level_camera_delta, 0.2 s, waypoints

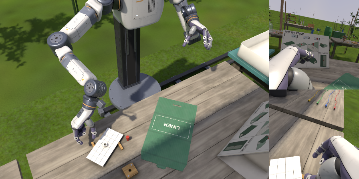R -208 857 499, 21 91 -37, -86 -1 -51, 25, tips 15 19 124, 15 75 125, 6 43 74, -10 40 66, -21 39 59. L 289 678 910, -32 54 -78, -75 36 56, 96, tips 15 12 123, 21 -106 124, 4 -106 125, -13 -107 122, -28 -104 102. Base. Camera 923, -1 74 67, 100 1 0

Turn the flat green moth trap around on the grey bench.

R496503499500499499499t500500500i500500500m500500500r500500500l500500500 L496499498500500500500 B502465446
